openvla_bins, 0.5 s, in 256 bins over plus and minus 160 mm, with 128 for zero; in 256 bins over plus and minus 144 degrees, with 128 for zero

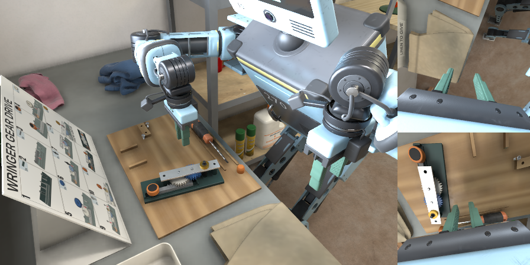R -44 15 876, 4 77 63, -47 -54 69, 24. L 238 81 577, 4 77 64, 83 -38 41, 48. Base. Camera 1466, -4 -77 -64

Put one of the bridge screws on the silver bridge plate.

75 98 192 128 126 126 55 128 128 128 128 128 128 111 128 128 128
